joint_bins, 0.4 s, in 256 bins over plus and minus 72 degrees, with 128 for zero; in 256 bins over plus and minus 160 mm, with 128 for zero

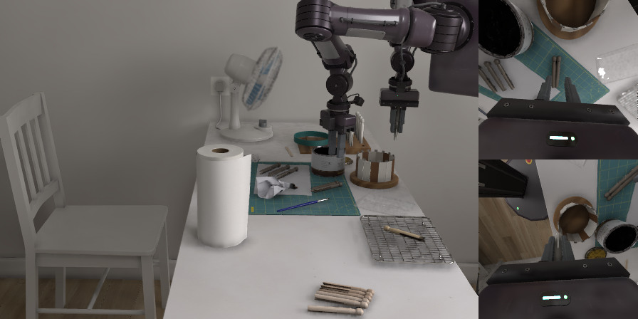R joints 100 11 -109 130 -71 -3 86, 259 -16 172, 0 0 -100, 86 50 0, 12. L joints 98 39 -122 119 -63 -7 56, 374 150 116, 0 0 -100, -94 35 0, 25. Torso joints 755. Base. Camera -503 1811 687, 57 -76 -31, -80 -60 0

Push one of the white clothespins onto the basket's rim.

123 125 123 124 130 122 127 0 128 128 128 128 128 128 128 59 128 128 128 128
